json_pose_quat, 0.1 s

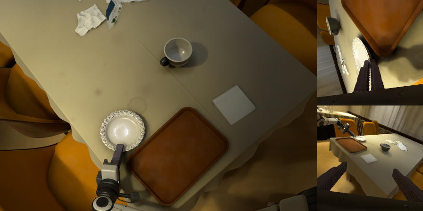R 425 -25 237, 6 93 -35, 100 -3 9, 128. L 252 779 24, 85 0 -52, -52 0 -85, 5. Camera -75 566 1235, 38 7 -92, 10 -99 -4
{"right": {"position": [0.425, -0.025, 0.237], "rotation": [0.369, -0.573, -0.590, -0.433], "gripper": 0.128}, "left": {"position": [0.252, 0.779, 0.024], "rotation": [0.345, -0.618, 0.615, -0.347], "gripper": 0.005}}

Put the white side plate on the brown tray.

{"left": {"position": [0.252, 0.779, 0.028], "rotation": [0.345, -0.617, 0.615, -0.348], "gripper": 0.000}}
